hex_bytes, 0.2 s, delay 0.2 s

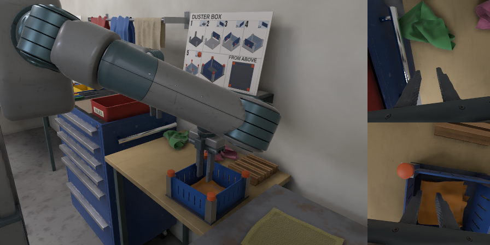R 79 527 844, -2 100 1, 70 2 -72, 33. L -129 416 1197, 0 100 0, 67 0 -74, 38. Base. Camera 1428, 0 36 93, 100 -1 0

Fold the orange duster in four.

7F37FC86B80C80B7FFBD1800800800800800800B31800800800
